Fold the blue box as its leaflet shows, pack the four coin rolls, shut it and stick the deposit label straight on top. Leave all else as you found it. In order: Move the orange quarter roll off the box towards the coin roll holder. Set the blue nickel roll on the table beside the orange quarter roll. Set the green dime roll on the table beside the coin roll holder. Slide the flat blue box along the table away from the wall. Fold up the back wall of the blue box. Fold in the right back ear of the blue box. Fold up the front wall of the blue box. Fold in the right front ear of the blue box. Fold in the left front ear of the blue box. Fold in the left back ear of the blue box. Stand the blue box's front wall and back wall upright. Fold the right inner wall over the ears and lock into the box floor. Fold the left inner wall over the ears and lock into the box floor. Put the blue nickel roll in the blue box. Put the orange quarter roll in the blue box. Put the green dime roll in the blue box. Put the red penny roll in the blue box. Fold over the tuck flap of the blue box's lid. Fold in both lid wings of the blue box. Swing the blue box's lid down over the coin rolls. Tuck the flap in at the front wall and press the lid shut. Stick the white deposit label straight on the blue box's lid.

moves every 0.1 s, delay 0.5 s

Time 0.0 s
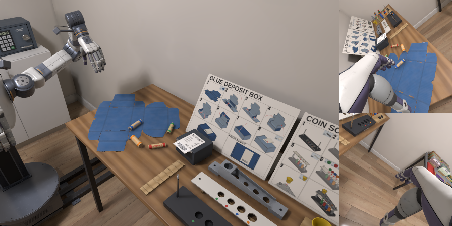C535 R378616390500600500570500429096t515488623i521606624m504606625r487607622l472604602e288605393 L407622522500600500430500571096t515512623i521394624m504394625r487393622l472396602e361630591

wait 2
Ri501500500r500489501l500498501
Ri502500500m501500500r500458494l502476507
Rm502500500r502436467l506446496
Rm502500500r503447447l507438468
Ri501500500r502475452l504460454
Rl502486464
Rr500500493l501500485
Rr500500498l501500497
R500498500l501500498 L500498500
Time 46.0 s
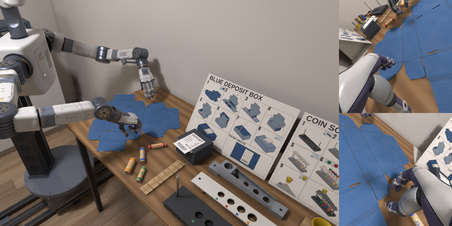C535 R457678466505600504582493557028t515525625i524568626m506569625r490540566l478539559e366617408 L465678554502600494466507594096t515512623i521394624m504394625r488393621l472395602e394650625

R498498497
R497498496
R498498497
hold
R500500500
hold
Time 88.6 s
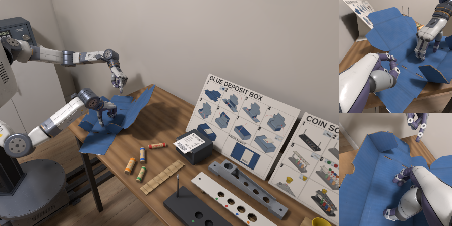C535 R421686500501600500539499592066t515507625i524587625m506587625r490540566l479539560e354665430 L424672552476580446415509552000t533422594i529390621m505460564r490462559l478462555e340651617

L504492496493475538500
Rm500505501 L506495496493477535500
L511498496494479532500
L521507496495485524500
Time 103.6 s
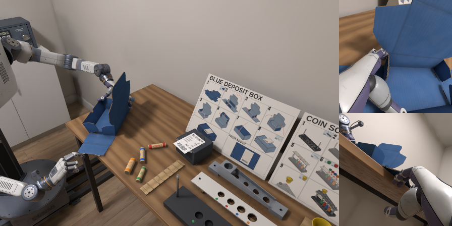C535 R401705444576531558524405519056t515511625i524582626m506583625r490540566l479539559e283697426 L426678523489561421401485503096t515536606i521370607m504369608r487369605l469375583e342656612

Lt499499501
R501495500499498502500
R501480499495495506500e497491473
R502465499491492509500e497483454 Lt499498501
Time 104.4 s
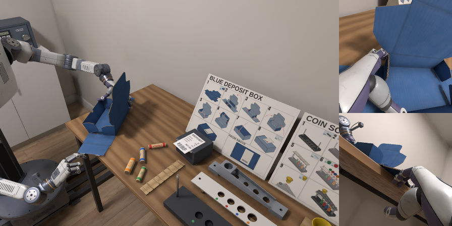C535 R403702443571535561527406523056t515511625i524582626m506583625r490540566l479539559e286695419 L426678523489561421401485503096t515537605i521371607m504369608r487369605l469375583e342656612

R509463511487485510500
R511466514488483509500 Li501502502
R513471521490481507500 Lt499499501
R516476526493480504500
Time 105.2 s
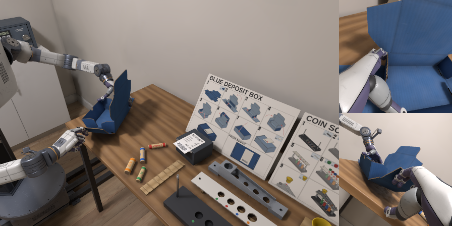C535 R407673450531572562532431564056t515511625i524582626m506582626r490540566l479539559e309668384 L426678523489561421401485503096t516536607i521370606m504369608r487369605l469375583e342656612

R512502540493494501500e529492519 Lt499500500
R510507537488498502500i500502500
R507511529482501503500 Lt499500499
R504512521481501503500 Lt500500499i501504502
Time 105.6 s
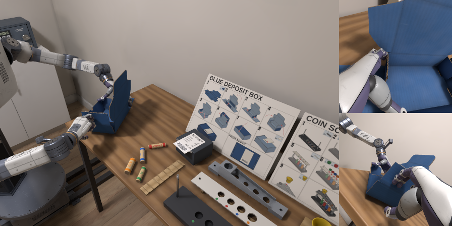C535 R414667465512575565514434574056t515511625i524581626m506582626r490540566l479539559e330666394 L426678523489561421401485503096t515536607i521370607m504369608r487369605l469375583e342656612

R502508511487501502500m500504502
Rm500505502
Rm500507503
Rm500507503 Li502503503
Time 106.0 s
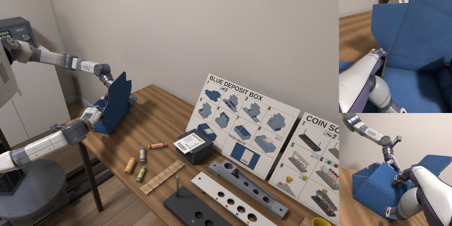C535 R417670478507587550513450586055t515511625i524582626m506579624r490540566l479539559e341662400 L427678524489561421401485502096t514536606i521369606m504369608r487369605l469375583e342656612

Rm500508503
R500505501m500508503 Li503503503
Rm500509503 Li503504503
Lt501500501
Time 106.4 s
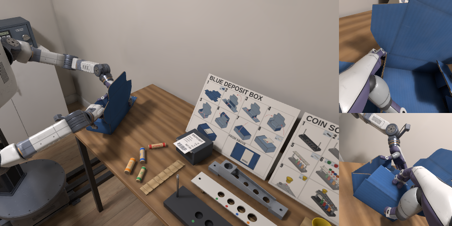C535 R417671480507590543514456589055t515511625i524583626m506579624r490540566l479539559e344659401 L427678524489561421401485502096t515536606i520370606m504369608r487369605l469375583e342656612

Rm500509503
L499500498
Rm500509502
Rm500509502
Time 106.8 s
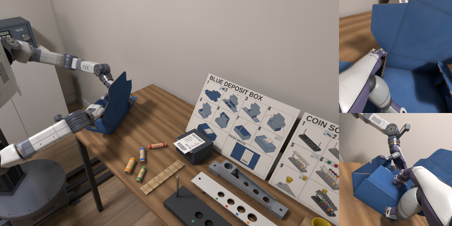C535 R417671479507590544514456589055t515511625i524583626m506580625r490540566l479539559e344659401 L427678524489561421401485502096t515536606i521370607m504369608r487369605l469375583e342656612

Lt499500499i503504503
hold
hold
R496507508492502502500t500502500i500499500m500501500
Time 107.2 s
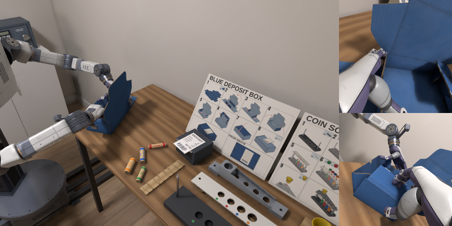C535 R417671479507590544514456589057t515511625i524583626m506582626r490540566l479539559e344659401 L427678524489561421401485502096t516536607i521370607m504369608r487369605l469375583e341656612

R492509514486505504500t500507499i499497499m500496499r500500499l500500499
R489512517482507505500t500512499i499494500m500494499r500500497l501500497
R490515514481506505500t500511499i499494500m500495501
R492519511479504506500t500511498i500493500m501494500r500500497l501501497 Li503504503
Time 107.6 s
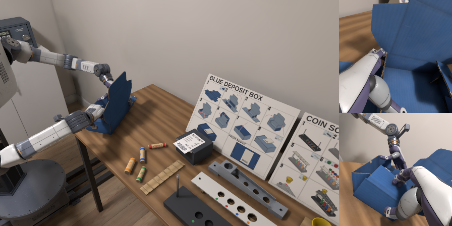C535 R417671479507590544514456589057t515511625i524583626m506584626r490540566l479539559e344659401 L427678524489561421401485502096t515536606i521370607m504369608r487369605l469375583e341656612

R493524509479502507500t501510498i501494500m501493500r500500497l501501497
R494528506478501508500t501509499i502494501m501494500r500500497
R494531502478500508500t499497502i503500503m500498503r500500504l500499504
R495533498479499508500t499492502i502501503m500499503
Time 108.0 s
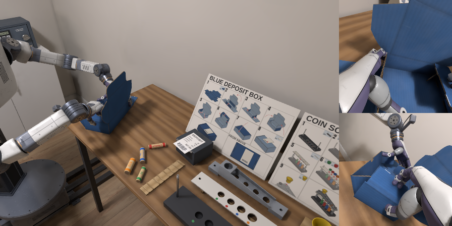C535 R414670484507597523524476594039t515522624i522575624m505576624r490540563l479539557e347654401 L426678524489561421401485502096t515536606i521370607m504369608r487369605l469375583e341656612

R494535495481499508500
R494538492483499508500i502502503 Li502504503
R493539490484499507500i502497503m500499502
R493541487486499507500
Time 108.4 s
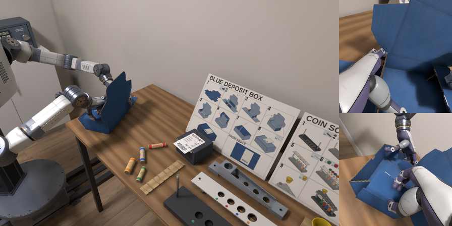C535 R414669487502600500528499596028t515527624i521569623m506570623r491540563l479539557e355647406 L426678524489561421401485502096t515536606i521370607m504369608r487369605l469375583e341656612

R496536487i502506505m501501504 Li499499499
R496537485492499505500 Li499498498
R495537482i502501505m500501504 Li498497498
R494538481i502500505 Li499498498
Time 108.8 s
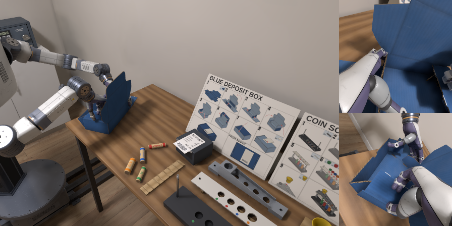C535 R413670487498599485527514595028t514519625i522561621m506563622r490540566l479539560e359643411 L425677524489560421401485503096t515536606i523374610m504369608r487369605l469375583e342656612

R496536483495500504500i502507505m500502504 Li499498499
R497536484495500504500i502507505
R498535484495500504500t502509499i502512505m501506504
R504503497500500501500t502514498i501511504m500505503r500500498l500501499
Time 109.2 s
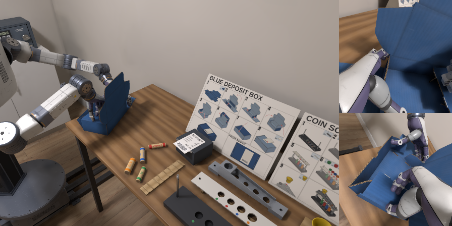C535 R413671487497598482527518595024t514518625i522556620m506557621r490540566l479539560e360641412 L425677524489560421401486503096t515536606i522372608m504369608r487369605l469375583e342656612

Ri501511505r500500497l500500498
Rl500500497
R499506498500500500500t500506500i500502502m500498501r500500497l500500497 L500500500
R498506499t500506499i501501501m500497500r500500497
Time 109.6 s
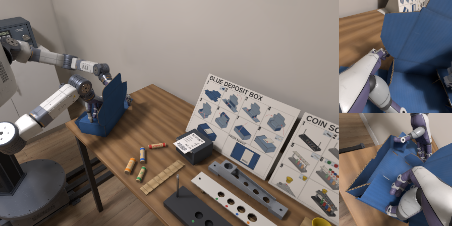C535 R412671486497598479527521594022t514515625i522550620m506554621r490540566l479539560e360641412 L425677524489560421401486503096t515536606i521370607m504369608r487369605l469375583e342656612

Rt500506499i501500501m500496500l501501498
Rt500507499i501499501r500501497l501501498
R499506498t500506499i500499501m500497500l501501498
Rt501507498i500498500m500498499r499501497l500500498
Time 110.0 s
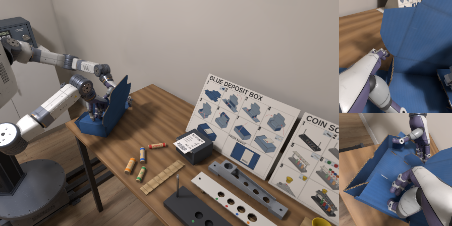C535 R413670485497598480527520594014t516529623i522556623m506558623r491540563l479539557e360641412 L426677523489561421401485503096t515536606i521370607m504369608r487369605l469375583e342656612

Rt501506498l500501498
Rr499501498 L501501499
Rt500503500i500501501r500501498l500501498
R499504497t500501500i500502501r500501499l500500499 L502499502
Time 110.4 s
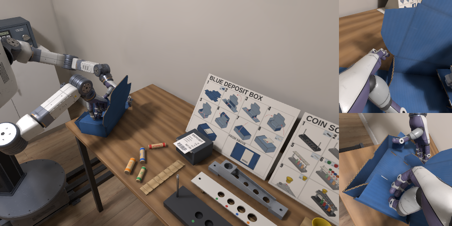C535 R413670486497598480527520594002t516536622i523553623m506554623r491541559l479540554e360641412 L426678523489561421401485503096t515536606i521370607m504369608r487369605l469375583e342656612

R499497497t500497501i501506502m500505501r500500502l500500502 L505493509500500501500
R499488498t499490503i501512503m501511503r500499507l501499503 L511488515501501505500
R498480501t499487503i501515503m501514503r500499506l501498507 L517487515503503512500
R497476505t499489502i501514502l500499504 L521488512504504518500
R494473508i501510501r500500502l500500503 L524489511504505523500
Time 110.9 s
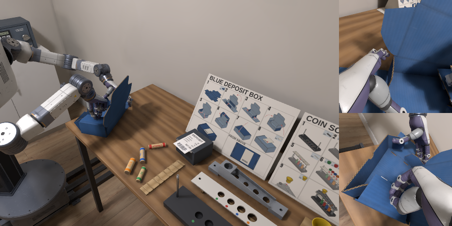C535 R413670486497598480527520594000t516540621i522551622m506553622r490542557l478541551e360641412 L426677523489561421401485503096t515536606i521370607m504369608r487369605l469375583e342656612

R493473510502503500500i501507501r500500502l500500502 L524490510505506524500
R491480511504508499500i500501500r500500502 L522490509505506522500
R490489512505512498500i500498500r500500502 L520491508505505520500
R488498513507517497500 L513495505503503514500
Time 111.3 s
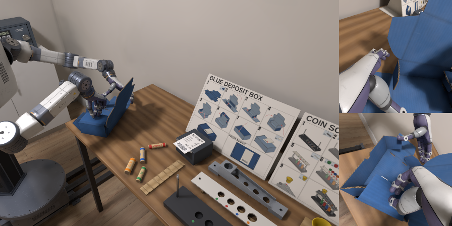C535 R413664485497598480527520594018t515531624i523563625m506564625r490541563l479539556e362638413 L431673529480561423404474505096t515536606i521370607m504369608r487369605l469375583e349651609

R487505514510523496500i500498500r500499501
R486509516511526495500 L501501502
R485508517512527495500e489517491
R485509517512527495500
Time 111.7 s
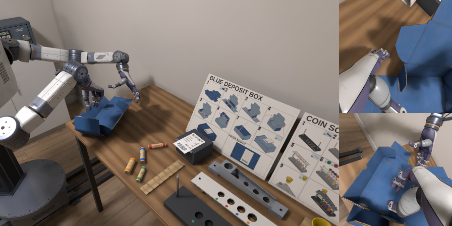C535 R409655490496599484534517593027t515527624i524570626m507567626r490541565l479539559e362635413 L439669533455554429417444510096t515536606i521370607m504369608r487369605l469375583e364639593

R485510516512527495500
R485510517511527495500
R485509517511527495500
R485509517512527495500
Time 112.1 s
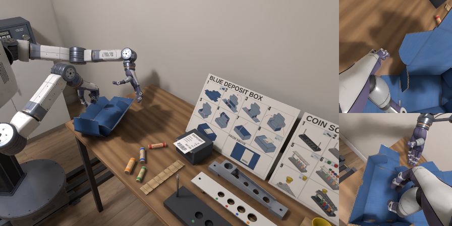C535 R404657496499600498562502578026t515527624i524568626m507567626r490540566l479539559e358642409 L441667534449551431423437510096t515536606i521370607m504369608r487369605l469375583e366636589

R485510517512528495500
R485510517512528495500
R485510518511527495500
R484510518511527495500
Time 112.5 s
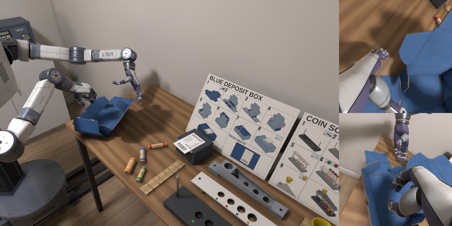C535 R398660504509599513586486549026t515527624i524568626m507567626r490540566l479539559e356651412 L441667534449552431423437510096t515536606i521370607m504369608r487369605l469375583e366636589

R484509518511527495500e496521541
R490506512507518496500
R496503505503508498500
hold
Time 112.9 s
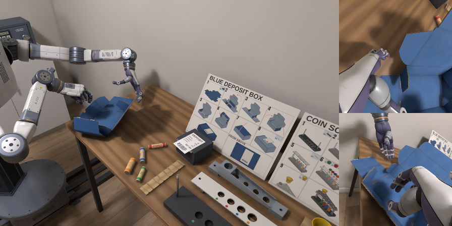C535 R392665512524594524596474504026t515527624i524568626m507567626r490540566l479539559e353662423 L441668534449552431423437510096t515536606i521370607m504369608r487369605l469375583e366636589

hold
hold
R505511500t500501500i500498499m500498499 L491504492499500497500
R510522499499500499500t501508498i499495498m499495498r500500499l500500499 L482507483499500494500
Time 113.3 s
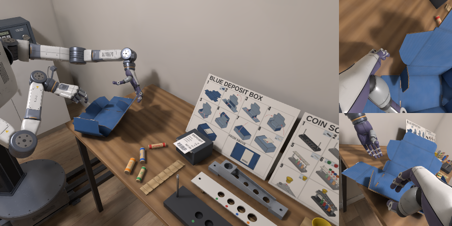C535 R388667517536589527592470476026t515527624i524568626m507567626r490540566l479539559e352668435 L441668534449552431423437510096t515536606i521370607m504369608r487369605l469375583e366636589

R512526497499500498500t500503499i500497499m500497499r500501500l501500500 L479508478499500495500
R511522497t501510497i499495499m500495498r500501498l500500499 L484506479
R511519497t501515495i499492498m500493497r500500497l501500497 L488506480
R511517497t500499502i500499501m500498501r500500501l500500501e497501492 L490505481
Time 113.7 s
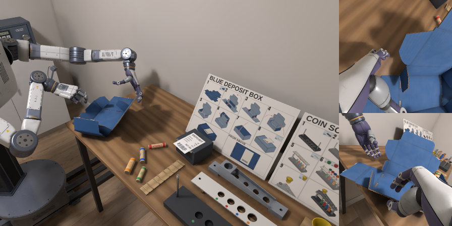C535 R389668517536589527592470476026t515527624i524567626m507567625r490540566l479539559e352669435 L441668533450552431422438510096t515536606i521370607m504369608r487369605l469375583e365638590

R506509499t499495503i501500501m500499502 L492502484
R503503499t499488504i501501502m500505503 L493500487499500499500e499501502
R501499498501498503500i500498501m500504501 L491500493499498497500
R502497495501497506500i500497500 L488500500499496494500
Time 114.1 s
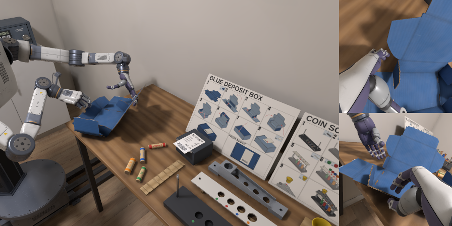C535 R394678516537589526592468476010t516537621i523561624m506561623r490541564l479539558e348671431 L433671524453554430419442510096t515536606i521370607m504369608r487369605l469375583e361644595

R502495494501496508500i500495500 L487502504498496492500
R502495495502496508500i500495500 L487503503498496492500
R503497495502495508500i500496500 L488504502498496493500
R504498494502495508500i500495500 L488503502498496492500i500501500
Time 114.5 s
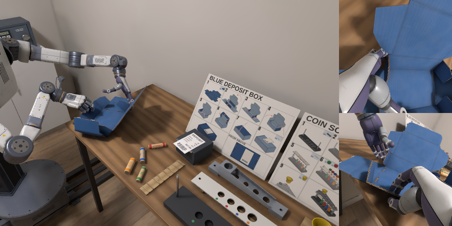C535 R395680515537589526592469477016t515531624i524561625m506562625r490540566l479539560e348671429 L431671519453554430419443511096t515536606i521370607m504369608r487369605l469375583e360645596

R504498494501496508500t501507498i500498499m500497499r500500499 L489504502498496492500
R504498495501496508500t502518495i498494497m500492497r500500497l500500498 L488504502499496492500
R505498495501496508500t503528491i497490495m499488495l501500497 L488505501499496492500
R505499495501496508500t503526490i498490495m499489495r500500497e503492492 L488505501499496492500i500502502
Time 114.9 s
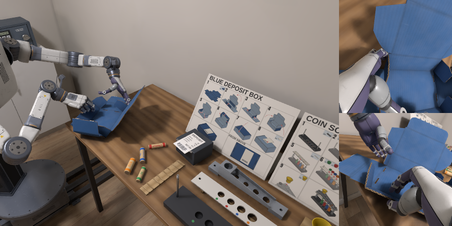C535 R396679513524592530596481482018t515527625i524555625m506565625r490541566l479539560e349670426 L425673520465557426412453506096t515536606i521369607m504369608r487369605l469375583e353649604

R504499496501496507500i498489496r500500497l501501497 L489506500499496492500
R503500496501495506500i497487495m500495499r500500497 L489505501499496492500i500503502
R500500496500495503500t502520492i496486494r500500497l500500498 L488506500499496491500i500503502
R497500496500495501500t502521491i497485493r500500497l500500498 L488506500499496491500i500504503
